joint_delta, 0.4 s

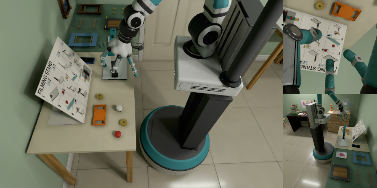R joints -19 -4 141 -3 20 -42, 456 132 1059, 37 11 -92, 40 88 26, 55, tips 0 -36 146, 112 -37 130, 21 29 146, -21 28 146, -112 -36 129. Torso joints 739. Base. Camera 281 753 1647, 3 -62 -78, -99 -11 5

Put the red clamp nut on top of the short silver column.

R380580483504434456501t500500500i500500500m500500500r499501500l501500501 B500500500
